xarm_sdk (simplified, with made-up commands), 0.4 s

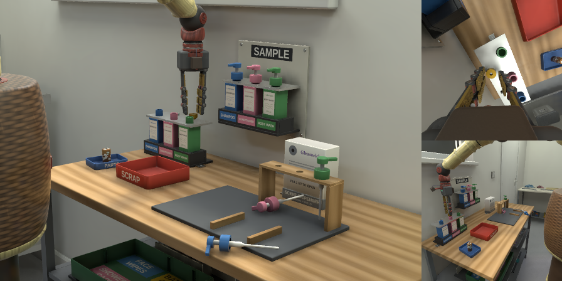R 742 388 166, 0 0 -100, -99 15 0, 35. Base. Camera -69 -1326 517, 44 87 -23, 89 -45 1
arm.set_servo_cartesian([742.1, 388.1, 166.0, -180.0, 0.0, -98.7])
arm.set_gripper_position(223)
base.move(0.0, 0.0, 0.0)

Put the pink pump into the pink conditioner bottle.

arm.set_servo_cartesian([728.5, 367.0, 214.0, -178.9, -1.7, -95.0])
base.move(-0.1, 0.0, 0.0)
